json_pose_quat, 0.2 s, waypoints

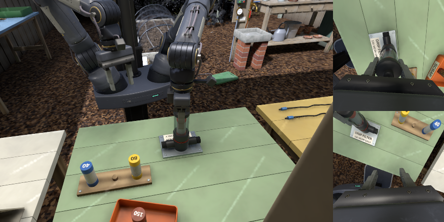R 379 -121 231, 15 4 -99, 25 -97 0, 60. L 539 35 139, 0 0 -100, 90 -43 0, 52. Base. Camera 1003 -191 559, -75 28 -60, 37 93 -2
{"right": {"position": [0.379, -0.121, 0.231], "rotation": [0.010, -0.989, -0.125, -0.075], "gripper": 0.060}, "left": {"position": [0.539, 0.035, 0.139], "rotation": [0.001, 0.844, 0.536, 0.001], "gripper": 0.052}, "base": [0.000, 0.000, 0.000]}

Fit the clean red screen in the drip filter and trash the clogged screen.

{"left": {"position": [0.538, 0.037, 0.140], "rotation": [0.001, 0.945, 0.327, 0.000], "gripper": 0.042}}
